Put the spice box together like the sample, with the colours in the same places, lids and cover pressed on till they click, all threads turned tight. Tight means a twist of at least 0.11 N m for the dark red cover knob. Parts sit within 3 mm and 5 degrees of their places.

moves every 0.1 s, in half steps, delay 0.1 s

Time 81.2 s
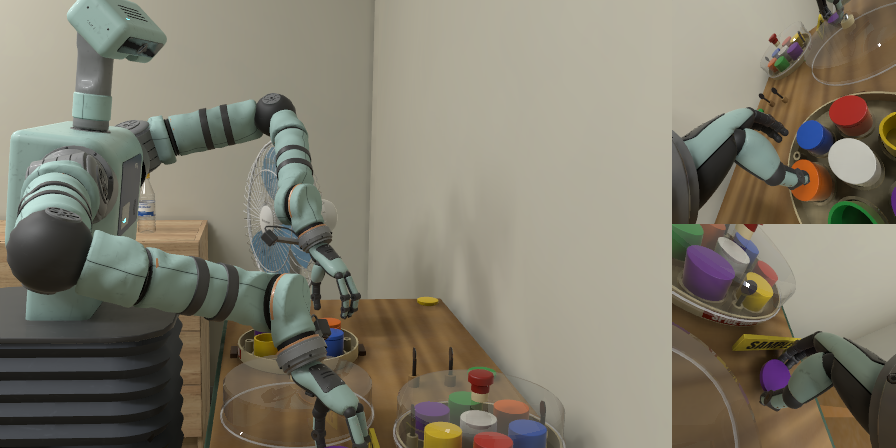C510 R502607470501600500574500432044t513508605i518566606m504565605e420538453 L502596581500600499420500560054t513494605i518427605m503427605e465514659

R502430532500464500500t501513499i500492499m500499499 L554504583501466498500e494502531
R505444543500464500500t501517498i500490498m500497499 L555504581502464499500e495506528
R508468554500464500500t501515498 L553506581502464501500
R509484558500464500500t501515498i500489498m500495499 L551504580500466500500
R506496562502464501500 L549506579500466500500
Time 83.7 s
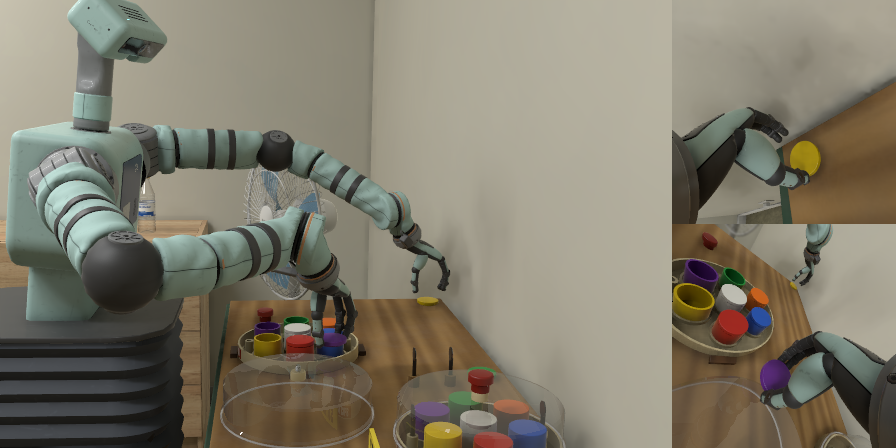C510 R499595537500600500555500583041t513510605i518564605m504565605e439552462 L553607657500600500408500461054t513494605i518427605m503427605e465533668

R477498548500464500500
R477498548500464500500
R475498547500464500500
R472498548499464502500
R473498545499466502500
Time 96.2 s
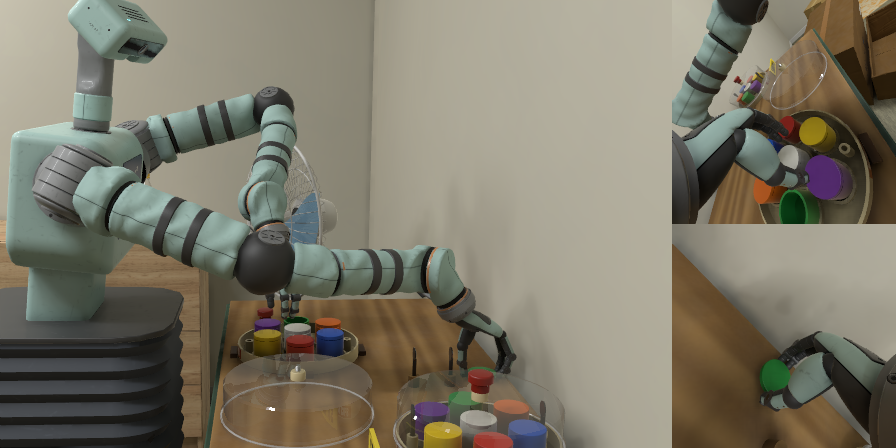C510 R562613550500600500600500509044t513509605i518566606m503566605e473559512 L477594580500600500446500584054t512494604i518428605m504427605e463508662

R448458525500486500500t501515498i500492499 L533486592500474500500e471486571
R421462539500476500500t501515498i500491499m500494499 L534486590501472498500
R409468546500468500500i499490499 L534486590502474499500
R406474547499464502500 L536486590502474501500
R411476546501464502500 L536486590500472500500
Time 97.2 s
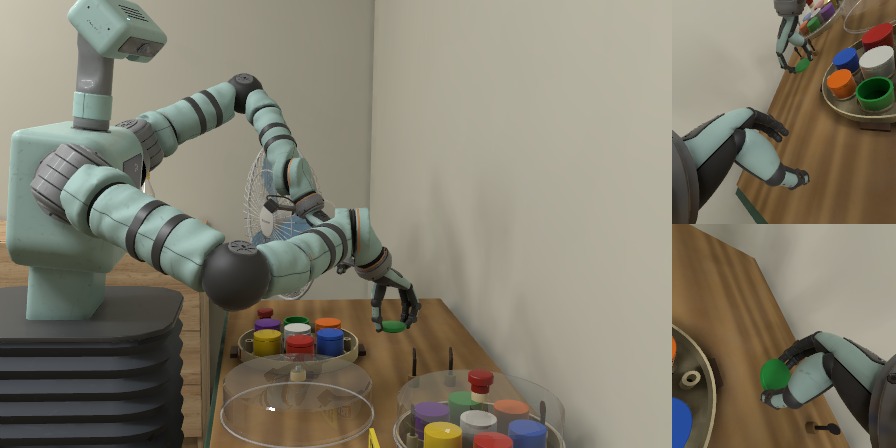C510 R522599571501600499580499560041t513511604i517566605m503565605e466560492 L498588631500600500412501548054t512494604i518428605m504427605e442501693

R418480542501462502500 L528488566500488500500e481500518
R416482544499462502500 L519492546502492501500e487510517
R411484546499462502500 L508494525e493508511
R406486547501464502500 Le499502502
R409494546501468502500 L497496497501500498500
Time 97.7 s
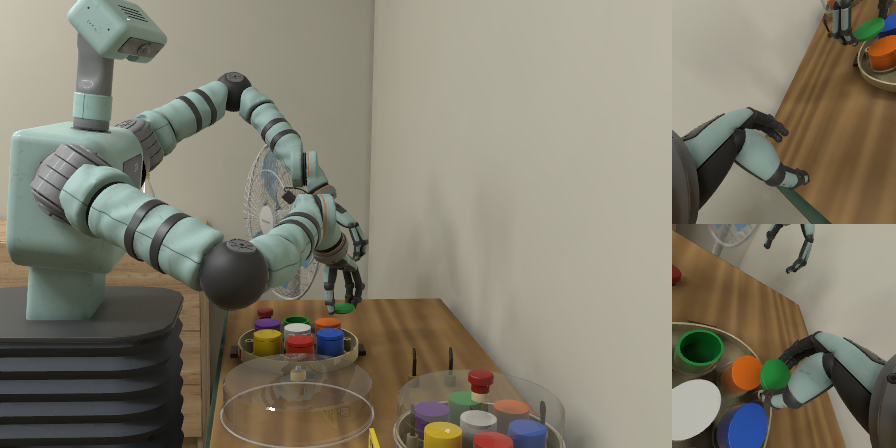C510 R498595583501600500554500584041t513511604i517566605m503565605e466559493 L504586644500600500409500541054t512494604i518428605m504427605e438502697

R416504542500472500500 L497496497
R440520529500480500500
R469526516501490502500 L498498499
R486518505
hold
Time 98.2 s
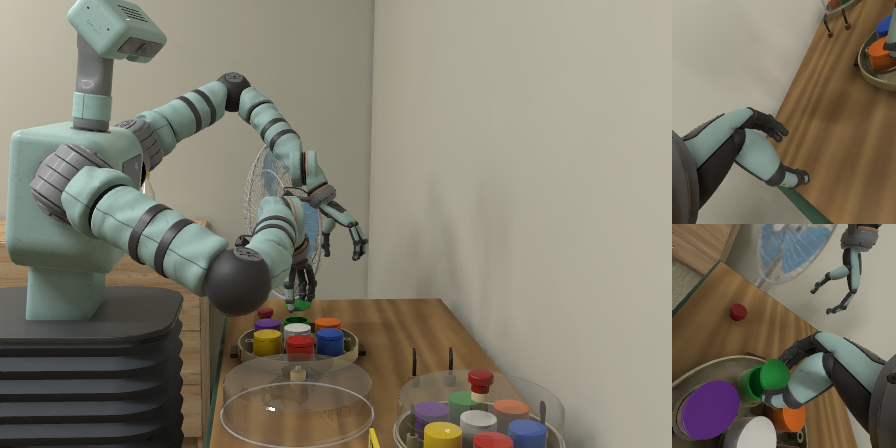C510 R483599591500600500537500593041t513511604i517566605m503565605e466564497 L504586644500600500409500541054t512494604i518428605m504427605e438502697

hold
R498496499
hold
Rt500514498
L497498497
R499498498 L497498495
hold
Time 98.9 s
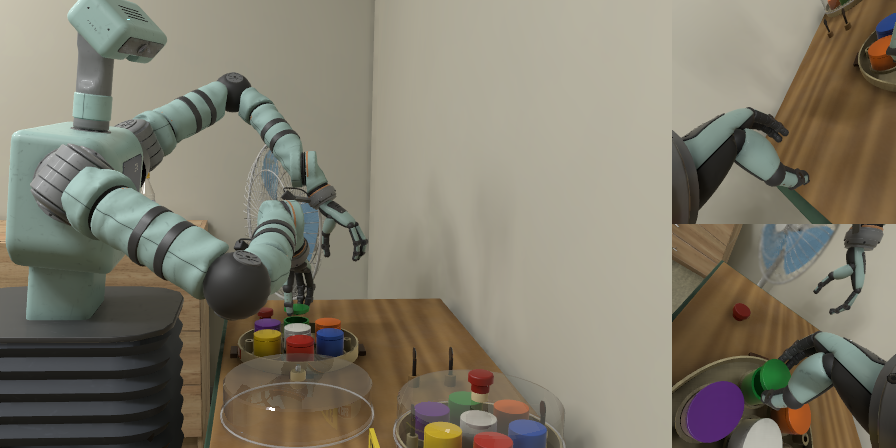C510 R483599591500600500537500593041t513511604i517565605m503565605e466564497 L504586644500600500409500541054t512494604i518428605m504427605e438502697

hold
hold
R499504496 Lt500494500i499506500m500506500
R497510495 Lt500488500i499511500m500511500
R497514495 Lt500488500i500512500m500512500
R497514497 Lt500489500i500512500m500512500
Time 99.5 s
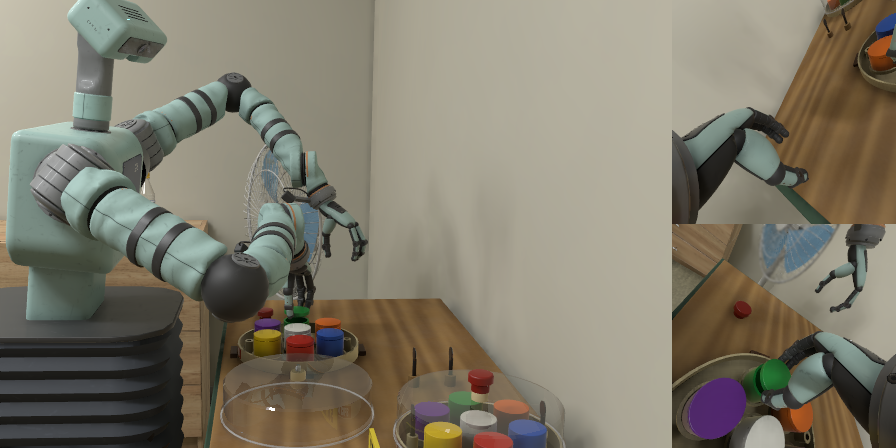C510 R482601591500600500537500593041t513511604i517565605m503565605e465566496 L504586644500600500409500541040t512487605i518435605m504434605e438502697

R498510499 Lt500499500i500502500m500501500
R498506499 Lt501494499i500504499m500502499
Lt500498500i500502500m500503500
Lt500496500
Lt500499500i500501500m500501500
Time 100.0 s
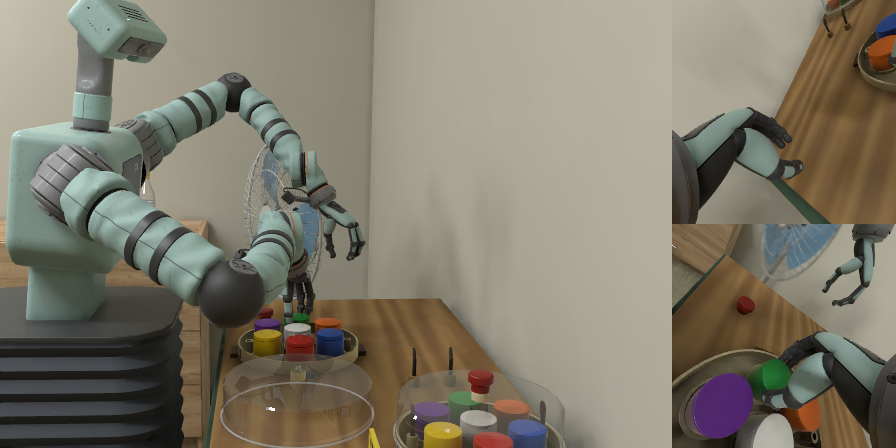C510 R482604590500600500537500593041t512511604i517565605m503565605e464567496 L504586644500600500409500541025t513480604i518442605m504441605e438502697

Lt501493499i500505499m500502499
Rt500511499i500493499m500496499 Lt500499500i500502500m500501500
Rt500504500i500498500m500499500 Lt500495499i500504499m500503499
R498500499t500499500i500501500m500501500 Lt499502501i500498501m500500501
Rt500499500
R498498499t500498500i500502500m500502500
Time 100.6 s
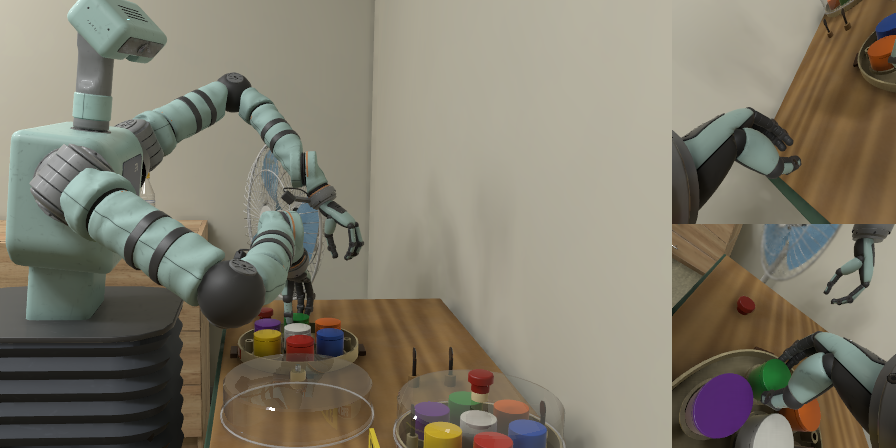C510 R482604591500600500537500593044t512509604i517567605m503566605e464567496 L504586644500600500409500541019t513476604i518445605m504444605e438502697

R498496499t500498500i500503500m500503500 Lt500501500i500499500
R498494499t500495500i500506500m500506500
R498490499t500497500i500505500
R498486499
R498482499
R501478496 L495496495
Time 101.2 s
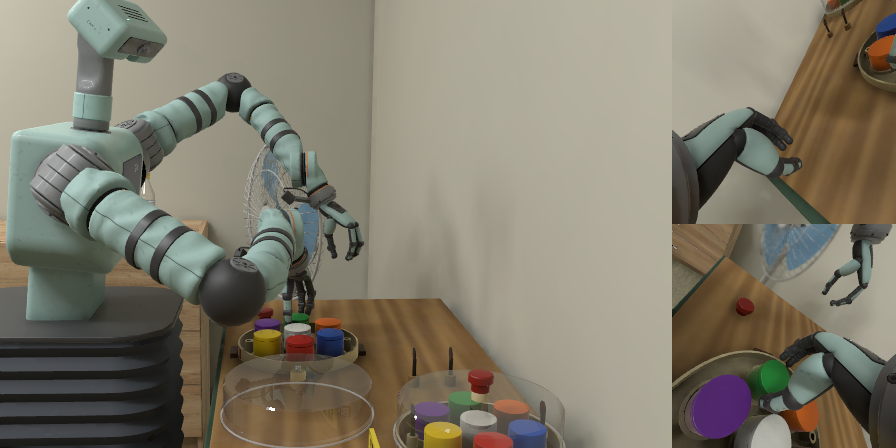C510 R482602591500600500537500593054t512506604i517573606m503572605e465565496 L504586644500600500409500541021t513477604i518444605m504444606e438502697

R512472487501504498500 L488498476500502500500
R527470476500508500500 L480502453500506500500
R548474459500518500500 L472506428500512500500
R566480447500528500500 L462508409500516500500
R571486445500532500500 L459508400500520500500e544510458
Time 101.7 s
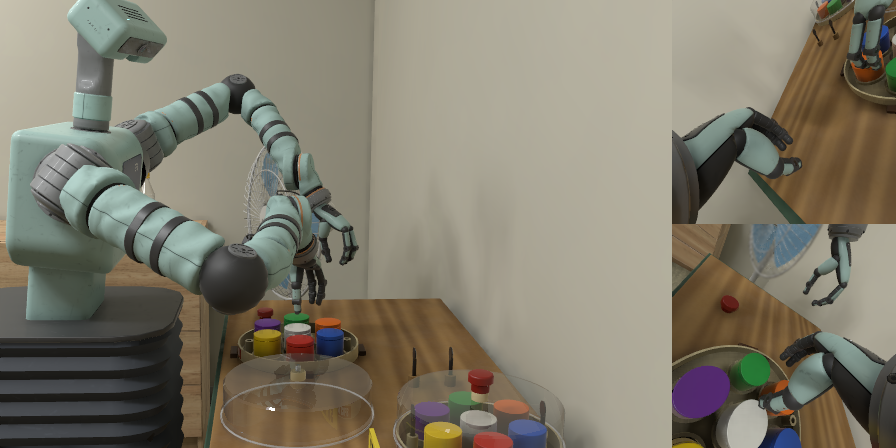C510 R491596584500600500547500588054t512506604i517573605m503572605e465559490 L499587632500600500412500547021t513477604i518444605m504444606e444504693

R566490445499534498500 L459510400500524500500e546508452
R561492450499534498500 L458510402500524500500e545508448
R558492454500534500500 L458510402498524499500
R558492455500534500500 L460512402498524501500
R558492455499534498500 L462516409499520502500
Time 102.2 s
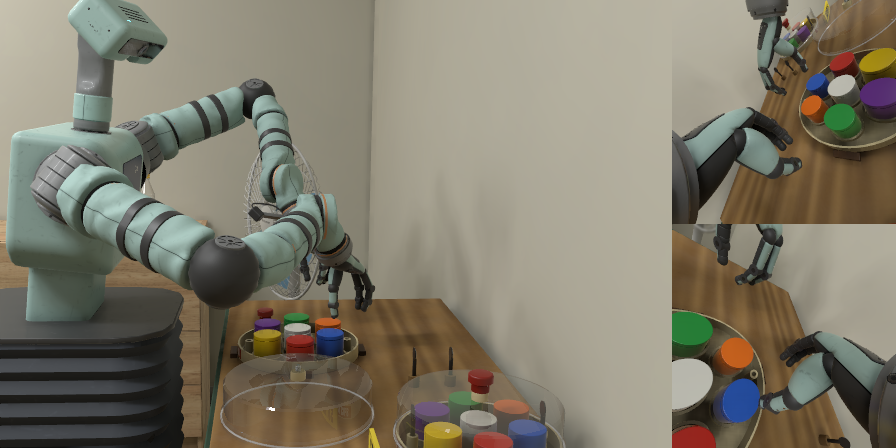C510 R510594570500600500573500569054t512506604i517573605m503572605e463556486 L488591604500600500424500565021t513477604i518444605m504444606e456507677

R555494457501534498500 L471522432500514500500
R555492457500534500500 L478524457498508499500
R557492457498534499500 L489514480
R559492458499534498500
R560492454499534498500 L497498503
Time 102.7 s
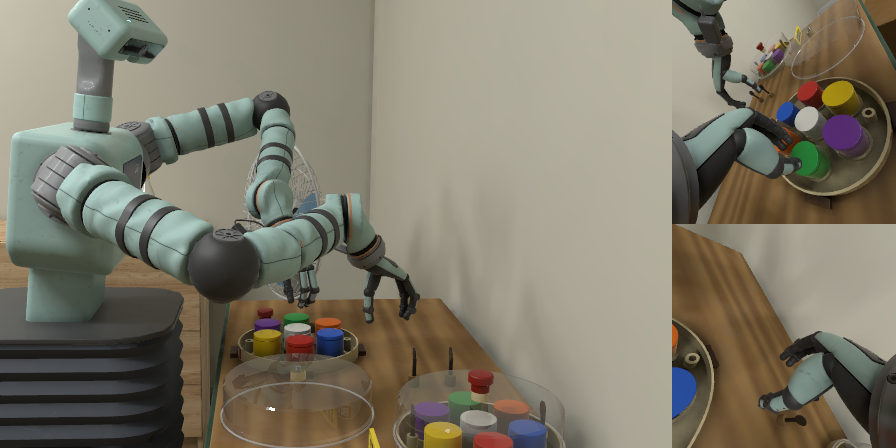C510 R526593557500600500591500541054t512506604i517573605m503572605e464554486 L483596590500600500430500572021t513477604i518444605m504444606e462512669

R563492451501534498500
R568496448501534498500
R568500448498530499500
R552508460498522499500
R532514475499512498500
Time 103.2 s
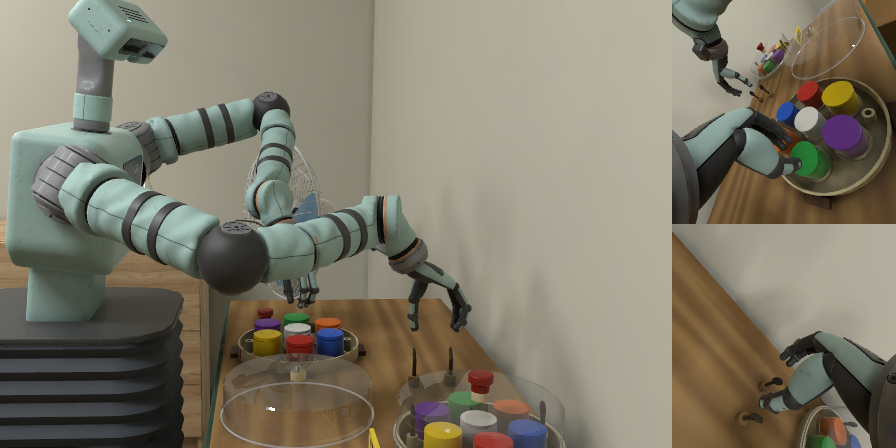C510 R543592544500600500599500514054t512506604i517573605m503572605e466552489 L482596590500600500430500572021t513477604i518444605m504444606e462512670

R513508489499506498500
R502500499
hold
hold
hold
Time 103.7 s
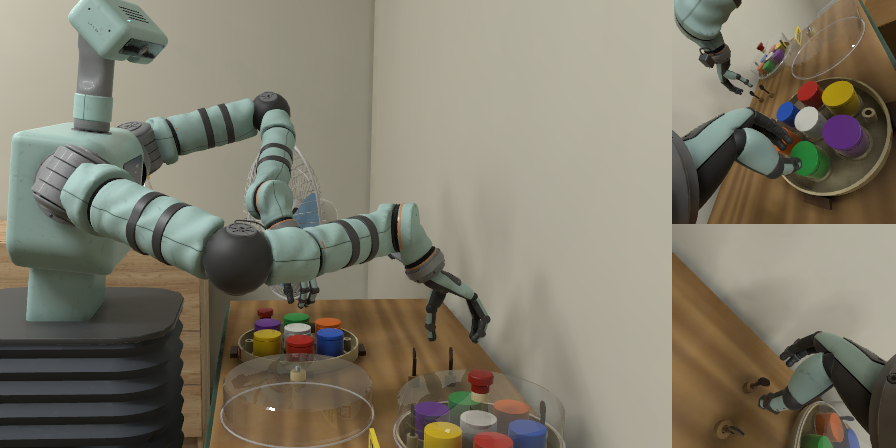C510 R548595540500600500600500508054t512506604i517573605m503572605e467553491 L482596590500600500430500572021t513477604i518444605m504444606e462512670

hold
L499498502
R497496503
L497498503
hold
hold
